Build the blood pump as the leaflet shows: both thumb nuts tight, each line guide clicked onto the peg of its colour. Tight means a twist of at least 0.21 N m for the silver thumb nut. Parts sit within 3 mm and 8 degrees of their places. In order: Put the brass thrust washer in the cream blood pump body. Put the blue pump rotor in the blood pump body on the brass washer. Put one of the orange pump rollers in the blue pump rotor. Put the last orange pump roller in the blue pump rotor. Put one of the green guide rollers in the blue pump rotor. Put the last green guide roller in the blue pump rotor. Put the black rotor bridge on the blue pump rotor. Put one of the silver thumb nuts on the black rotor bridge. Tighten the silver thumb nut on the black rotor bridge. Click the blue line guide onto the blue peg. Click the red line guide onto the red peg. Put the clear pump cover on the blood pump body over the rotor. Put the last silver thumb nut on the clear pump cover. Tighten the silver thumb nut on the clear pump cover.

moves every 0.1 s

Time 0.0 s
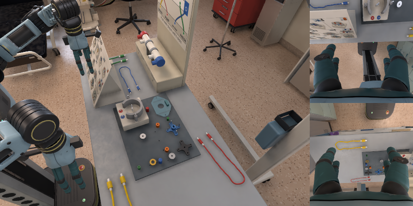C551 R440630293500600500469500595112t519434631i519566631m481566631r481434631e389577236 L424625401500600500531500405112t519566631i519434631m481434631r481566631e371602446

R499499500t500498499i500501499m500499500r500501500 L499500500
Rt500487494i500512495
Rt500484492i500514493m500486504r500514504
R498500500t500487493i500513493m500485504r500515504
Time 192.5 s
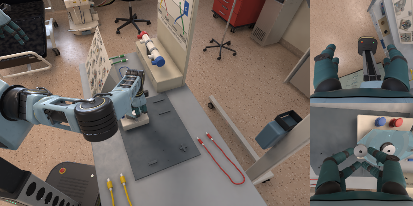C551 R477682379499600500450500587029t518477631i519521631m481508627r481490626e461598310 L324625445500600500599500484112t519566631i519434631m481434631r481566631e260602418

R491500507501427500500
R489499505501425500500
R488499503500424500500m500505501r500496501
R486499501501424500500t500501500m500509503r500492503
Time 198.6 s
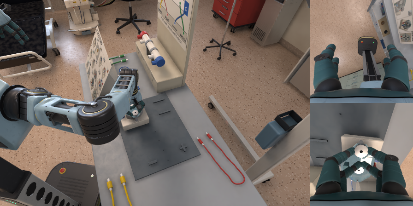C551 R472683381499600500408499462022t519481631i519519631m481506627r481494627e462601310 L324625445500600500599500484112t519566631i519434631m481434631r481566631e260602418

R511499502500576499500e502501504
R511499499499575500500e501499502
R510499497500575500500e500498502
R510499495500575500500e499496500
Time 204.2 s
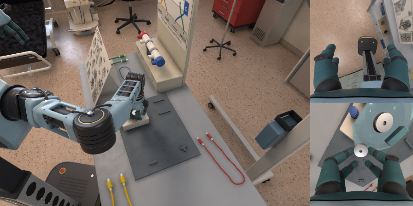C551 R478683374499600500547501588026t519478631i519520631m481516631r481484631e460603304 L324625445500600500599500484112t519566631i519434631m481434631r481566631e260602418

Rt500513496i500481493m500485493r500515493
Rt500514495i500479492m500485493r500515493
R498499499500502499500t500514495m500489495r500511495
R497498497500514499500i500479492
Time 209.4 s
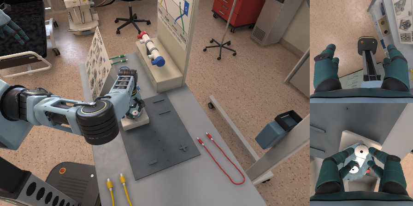C551 R470683380499600500435499424031t518476631i519523632m481523631r481477631e461600309 L324625445500600500599500484112t519566631i519434631m481434631r481566631e260602418

R493499488501423500500e495499490
R495499487501423500500e494499489
R498499486501423500500e494499490
R501499487501423500500e494499491
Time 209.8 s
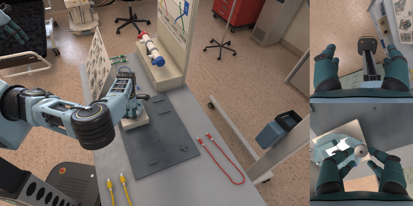C551 R469683376499600500514500401031t518476631i519523632m481523631r481477631e459600306 L324625445500600500599500484112t519566631i519434631m481434631r481566631e260602418

R503499488500423500500e495498491
R505499489500423500500e496500493
R507499491500423500500e498502495
R509500493501423500500e498503494
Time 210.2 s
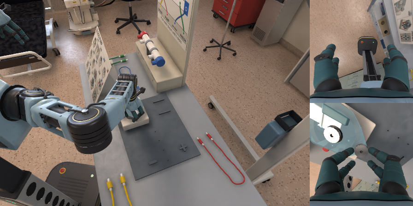C551 R471683373499600500583500445031t518476631i519523632m481523631r481477631e458600303 L324625445500600500599500484112t519566631i519434631m481434631r481566631e260602418

R511500495501422500500
R511500497501422500500
R511499500501423500500
R510499502501423500500
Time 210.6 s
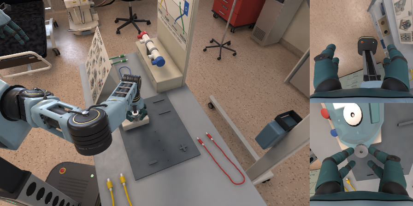C551 R475683372499600500596501527031t518476631i519523632m481523631r481477631e458601302 L324625445500600500599500484112t519566631i519434631m481434631r481566631e260602418

R510499505501423499500e506510506
R508499506501427499500
R505499505500446499500
hold
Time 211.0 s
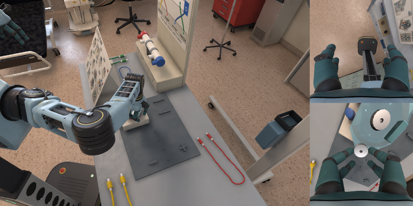C551 R478683374500600500554500584031t518476631i519523632m481523631r481477631e459603304 L324625445500600500599500484112t519566631i519434631m481434631r481566631e260602418

R500499501500487500500
hold
hold
hold
Rt500505501i500494500m500495500r500505500
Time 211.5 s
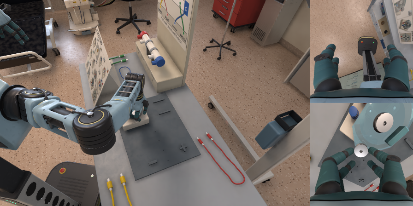C551 R478683374499600500548500588031t518476631i519523632m481523631r481477631e459603304 L324625445500600500599500484112t519566631i519434631m481434631r481566631e260602418

Rt500510501
Rt500504500i500494499m500495500r500505500
Rt500499499i500499499m500495500r500505500
Rt500504499i500496499m500499500r500501500
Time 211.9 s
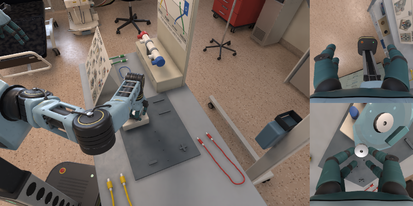C551 R478683374499600500548500588026t518479632i519521632m481518631r481482631e459603304 L324625445500600500599500484112t519566631i519434631m481434631r481566631e260602418

Rt500510497i500489496m500492497r500508497
Rt500515496i500482494m500486494r500514494
Rt500517494i500478491m500483492r500517492
R499499499500502500500m500488494r500512494
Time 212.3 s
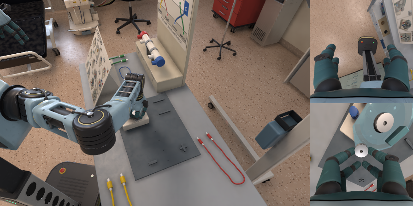C551 R478683374499600500548500588023t518481631i519520631m481507627r481493627e459603304 L324625445500600500599500484112t519566631i519434631m481434631r481566631e260602418

R498499498500514500500m500493497r500507497
R496499496500529500500
R494499494500549500500
R491499493500565500500e495495494
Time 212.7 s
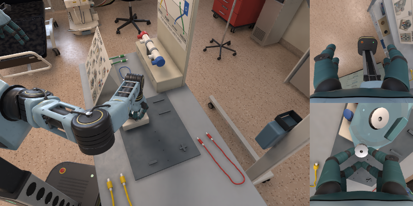C551 R477683373499600500569500573022t518481631i519519631m481506627r481494627e459602303 L324625445500600500599500484112t519566631i519434631m481434631r481566631e260602418

R489499494499575500500e496495496
R487499496499580500500e497496497
R486499499499581500500e498494499
R487499501500581500500e499496501
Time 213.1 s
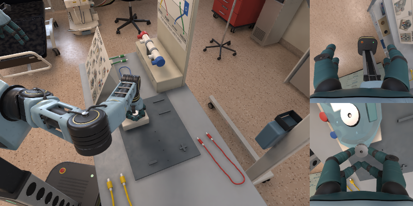C551 R473683372499600500600501497022t518481631i519519631m481506627r481494627e458601302 L324625445500600500599500484112t519566631i519434631m481434631r481566631e260602418

R487499504500581500500e501497504
R489499507499581500500e503498506
R491499509499582500500e505500508
R493499510499582500500e506501509
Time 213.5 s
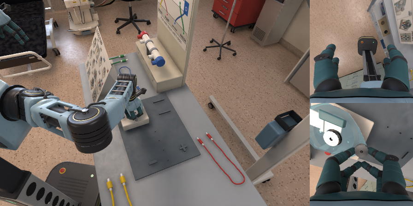C551 R470683374499600500560500420022t518481631i519520631m481506627r481494627e458600304 L324625445500600500599500484112t519566631i519434631m481434631r481566631e260602418

R495499511500581500500e506502510
R498499512500581500500e507504512
R501499512500581500500
R504499511499581500500
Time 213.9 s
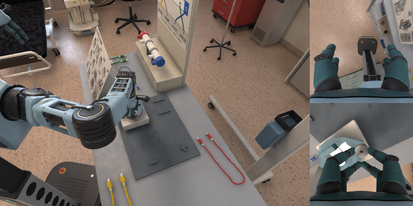C551 R469683378499600500476500403022t518482631i519520631m481506627r481494627e460600307 L324625445500600500599500484112t519566631i519434631m481434631r481566631e260602418

R506499509499581500500
R508499508499581499500
R510499505499582499500e504503507
R511499503499582499500e503502504
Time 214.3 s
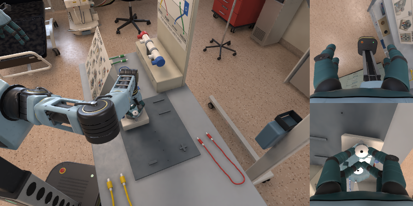C551 R472683381499600500409499458022t518482631i519520631m481506627r481494627e462601310 L324625445500600500599500484112t519566631i519434631m481434631r481566631e260602418

R512499500500581500500e502502503
R511499497500581500500e500498502
R511499494500581500500e499497500
R509499492499581500500
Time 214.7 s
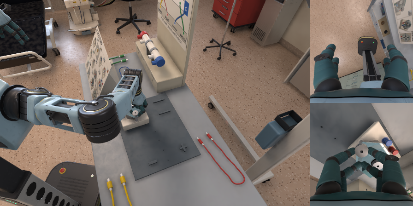C551 R476683381499600500411499545022t518482631i519520631m481506627r481494627e462600310 L324625445500600500599500484112t519566631i519434631m481434631r481566631e260602418

R507499490499581500500
R505499489499577500500
R502499491500557499500
hold
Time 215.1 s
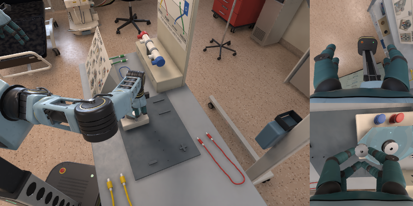C551 R478683378499600500473500596022t518482631i519520631m481506627r481494627e461598310 L324625445500600500599500484112t519566631i519434631m481434631r481566631e260602418

hold
R499499499500504500500
hold
R499499500
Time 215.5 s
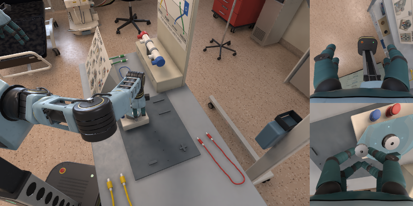C551 R478683377500600500484500599022t518481631i519520631m481506627r481494627e460597309 L324625445500600500599500484112t519566631i519434631m481434631r481566631e260602418

Rt501511496i499483494m500495498r500505498
R499499501500495500500t500504499i500494498m500498499r500502499
R498499502500486500500t500499500i500501500m500501500r500499500
R497499505500467500500t500497500i500503500m500503500r500497500e504509502
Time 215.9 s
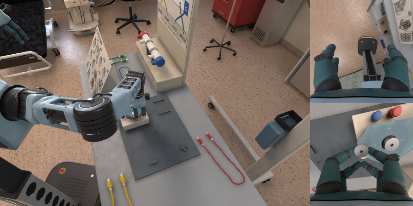C551 R478683378500600500476500597025t518479632i519521631m481507627r481493627e460597310 L324625445500600500599500484112t519566631i519434631m481434631r481566631e260602418

R495499507501448500500t500496500i500505500m500505500r500495500
R493499508501433500500t500496499i500505499m500511502r500489502
R491499508501426500500t500497499i500503499m500512503r500488503
R489499506500424500500t500499500i500499500m500511503r500489503
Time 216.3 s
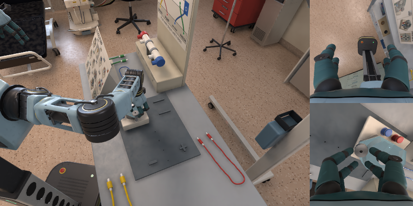C551 R476683380499600500418499558034t518475631i519525631m481517629r481483629e462600310 L324625445500600500599500484112t519566631i519434631m481434631r481566631e260602418

R488499504500423500500t500501500
R487499502501423500500m500504501r500496501e501504499
R486499499501423500500e500504497
R487499496501423500500m500502501r500498501e499504496
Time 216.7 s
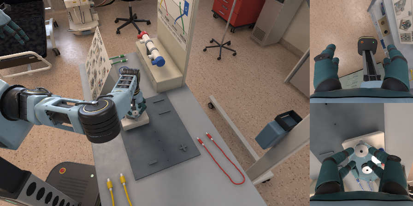C551 R472683381499600500403499477031t518476631i519524631m481522630r481478630e462601310 L324625445500600500599500484112t519566631i519434631m481434631r481566631e260602418

R488499494501423500500
R489500492501423500500
R491499490501423500500
R493499488501423500500
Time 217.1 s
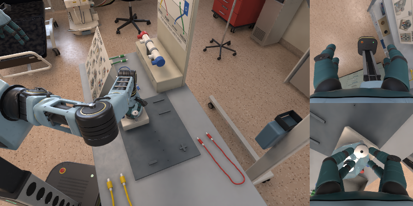C551 R470683379499600500453500412031t518476631i519523631m481524631r481476631e461600308 L324625445500600500599500484112t519566631i519434631m481434631r481566631e260602418

R495499487500423500500e495499490
R498499487500423500500
R501499487501423500500
R504500488501423500500
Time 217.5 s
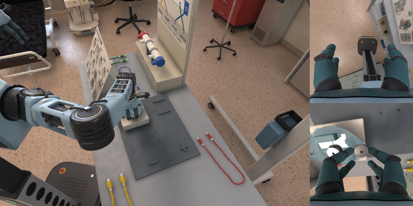C551 R469683375499600500536500407031t518476631i519523631m481524631r481476631e459600305 L324625445500600500599500484112t519566631i519434631m481434631r481566631e260602418

R506499489501423500500
R508499491501423500500e497503494
R509499493501423500500e498504494
R510499495501423500500e500506497
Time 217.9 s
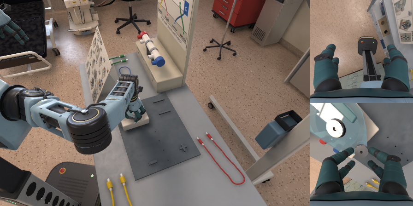C551 R472683372499600500594501465031t518476631i519523631m481524631r481476631e458600303 L324625445500600500599500484112t519566631i519434631m481434631r481566631e260602418

R511499497500423499500e502507500
R511499500500423499500
R511500502500423500500
R510500505501423500500
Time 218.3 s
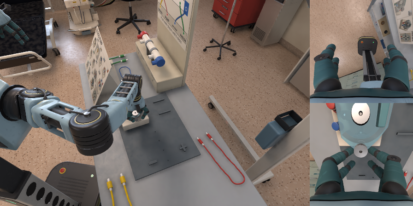C551 R476683373499600500588501547031t518476631i519523631m481524631r481476631e458602303 L324625445500600500599500484112t519566631i519434631m481434631r481566631e260602418

R508500507501427500500
R505499505501447500500
R501499503500470500500
hold
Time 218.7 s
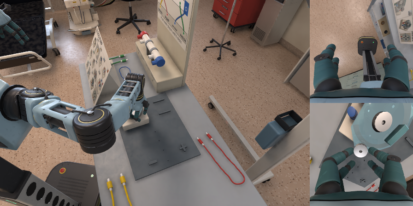C551 R478683374499600500550501587031t518476631i519523631m481524631r481476631e459603304 L324625445500600500599500484112t519566631i519434631m481434631r481566631e260602418

hold
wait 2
Rt500505500i500495500m500495500r500505500
Rt500510500
Rt500504500i500495500m500495500r500505500
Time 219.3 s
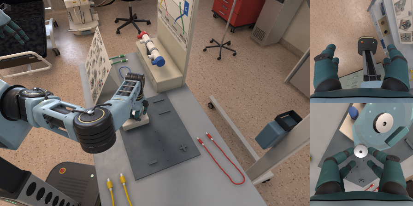C551 R478683374499600500548501588026t518479631i519521631m481521631r481479631e460603305 L324625445500600500599500484112t519566631i519434631m481434631r481566631e260602418

Rt500498500i500499500m500495500r500505500
R500499500m500495500r500505500
Rt500512496i500485495m500487495r500513495
Rt500522492i500472487m500476488r500524488
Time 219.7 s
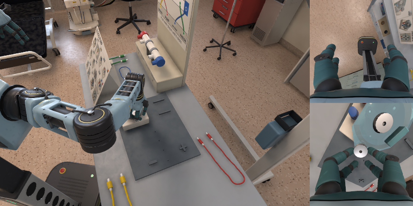C551 R478683375499600500548501588025t518478631i519519631m481514631r481486631e460603305 L324625445500600500599500484112t519566631i519434631m481434631r481566631e260602418

Rt500528488i500464480m500469481r500531481
R499499499500502499500m500478486r500522486
R498499498500513500500e499501497
R497499496500528500500t500525489i500466481m500481488r500519488
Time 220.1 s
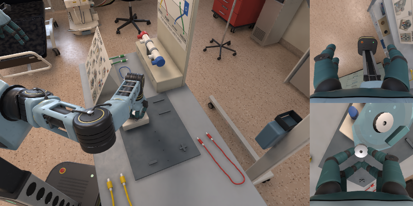C551 R478683374500600500551501586022t518481631i519518631m481505626r481495626e460603305 L324625445500600500599500484112t519566631i519434631m481434631r481566631e260602418

R494499494500547500500t500524489
R491499493500562500500
R489499494500571500500t500524490i500467482m500482489r500518489e496496496
R488499496500574500500e497497497
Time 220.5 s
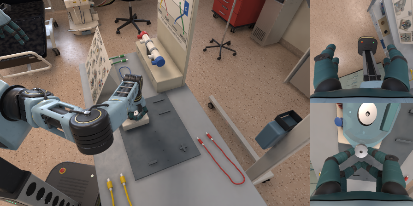C551 R476683372500600500590500543021t518481631i519518631m481505626r481495626e458601303 L324625445500600500599500484112t519566631i519434631m481434631r481566631e260602418

R487499498500575500500e498497498
R487499501500576500500e499496501
R487499503499576500500t501523490i500467483e501497503
R488499505499576500500e502497504
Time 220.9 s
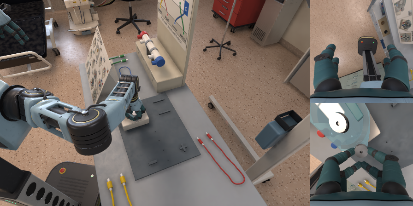C551 R472683372500600500593500462021t518481631i519519631m481505626r481495626e458600303 L324625445500600500599500484112t519566631i519434631m481434631r481566631e260602418

R490499508500576500500i500468483e504500507
R492499509500576500500e505501508
R494499511500576500500e506502509
R496499512500576500500e506502510
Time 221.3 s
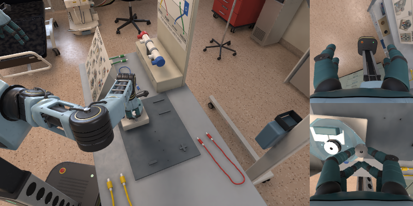C551 R469683375500600500534500406022t518481631i519519631m481505626r481495626e459600305 L324625445500600500599500484112t519566631i519434631m481434631r481566631e260602418

R499499512500576500500e506503510
R501499512500575500500e506503509
R504499511500575500500t500522491m500483490r500517490e506504510
R506499510500575500500e506503510
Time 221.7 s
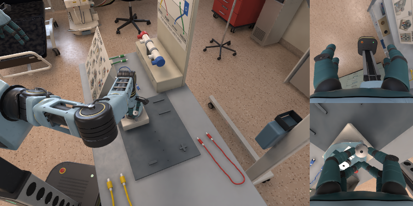C551 R469683379499600500453500412022t518482631i519519631m481505626r481495626e461601308 L324625445500600500599500484112t519566631i519434631m481434631r481566631e260602418

R508499508500576500500e505503509
R508499506499572500500e504502507
R506499503499553499500t500520491m500484490r500516490
R503499502500530499500i500468484m500484491r500516491
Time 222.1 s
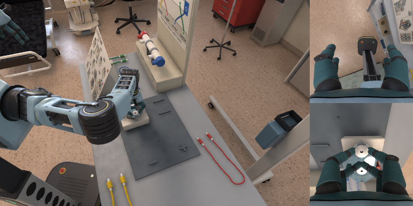C551 R472683381499600500405499470022t518482631i519520631m481505626r481495626e462601310 L324625445500600500599500484112t519566631i519434631m481434631r481566631e260602418

hold
hold
hold
hold
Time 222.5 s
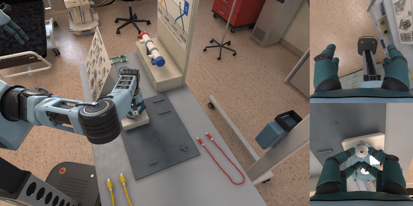C551 R473683381500600500402500480022t518482631i519520631m481505627r481495627e462601310 L324625445500600500599500484112t519566631i519434631m481434631r481566631e260602418

R500499500500509500500
R502499500500519500500
R503499500500527500500
R504499500500530500500
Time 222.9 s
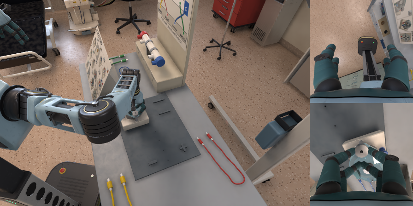C551 R473683381500600500400500496022t518482631i519519631m481505627r481495627e462601311 L324625445500600500599500484112t519566631i519434631m481434631r481566631e260602418

R504499500500531500500
R504499499500532500500
R504499499500532500500
R504499498500532500500
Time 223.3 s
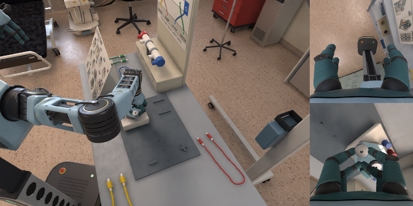C551 R475683381499600500405499530021t518482631i519519631m481505627r481495627e462601311 L324625445500600500599500484112t519566631i519434631m481434631r481566631e260602418

R503499498500532500500e500501499
R503499497500532499500
R503499497500532499500t501520492i499467483
R502499497500531500500
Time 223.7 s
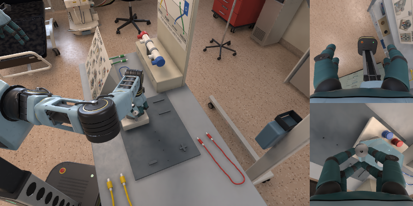C551 R477683380500600500421500561021t518482631i519519631m481505627r481495627e462600311 L324625445500600500599500484112t519566631i519434631m481434631r481566631e260602418

R502499497500526500500i499468484
R501499497500520500500
R499499499500499500500i499469484
R498499500i499469484
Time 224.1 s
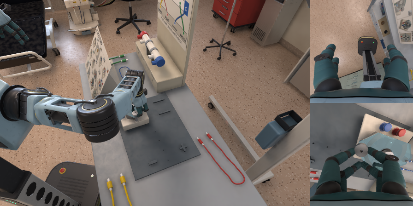C551 R477683380500600500436500577021t518482631i519519631m481505627r481495627e461599310 L324625445500600500599500484112t519566631i519434631m481434631r481566631e260602418

R498499500500492500500i499469484
Ri499469484
Ri499469484
R498499499500501500500i498469484m500485491r500515491
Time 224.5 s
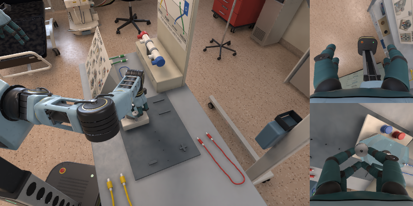C551 R477683380499600500430500572021t518482631i519519631m481505627r481495627e461600311 L324625445500600500599500484112t519566631i519434631m481434631r481566631e260602418

R499499498500510500500i498469484
R500499497500520500500t501520492i498469484
R500499496500521500500i498469484
R500499497i498469484
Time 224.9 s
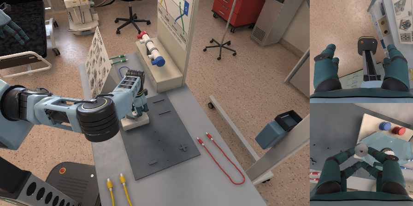C551 R478683379499600500441499581021t518482631i519519631m481505627r481495627e461599310 L324625445500600500599500484112t519566631i519434631m481434631r481566631e260602418

Ri498469484
Ri498469484
Ri498469484
Ri498469484
R499499499500502500500i498469484
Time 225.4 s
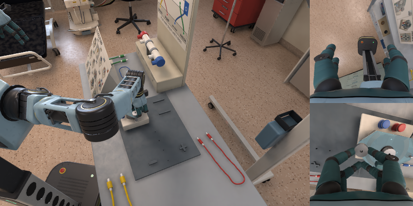C551 R478683379499600500446500584021t518482631i519519631m481505627r481495627e461599310 L324625445500600500599500484112t519566631i519434631m481434631r481566631e260602418

R499499498500508500500i498469484
R500499497500516500500i498469484
R500499497500516500500i498469484
Ri498469484
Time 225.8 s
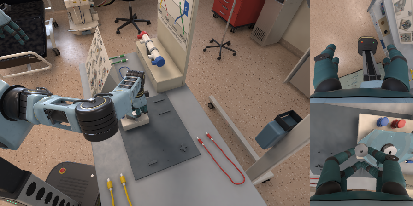C551 R478683379499600500456500590021t518482631i519519631m481505627r481495627e461598310 L324625445500600500599500484112t519566631i519434631m481434631r481566631e260602418

Ri498469484
Ri498469484
Ri498469484
Ri498469484
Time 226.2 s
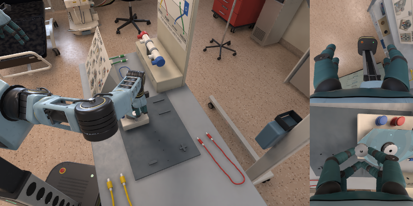C551 R478683379499600500459500591021t518482631i519519631m481505627r481495627e461598310 L324625445500600500599500484112t519566631i519434631m481434631r481566631e260602418

Rt501517494i498473488m500487493r500513493
Rt500507498i499488496m500494497r500506497
Rt500499500i500501500m500501500r500499500
Rt500497500i500503500m500503500r500497500
Rt500496500i500505500m500504500r500496500
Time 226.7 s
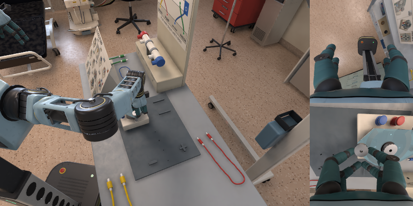C551 R478683379499600500459500591027t518479631i519522631m481508627r481492627e461598310 L324625445500600500599500484112t519566631i519434631m481434631r481566631e260602418

Rt501486500i500514500m500519503r500481503
Rt501483500i500516500m500525504r500475504
Rt501489500i500511500m500523503r500477503
hold
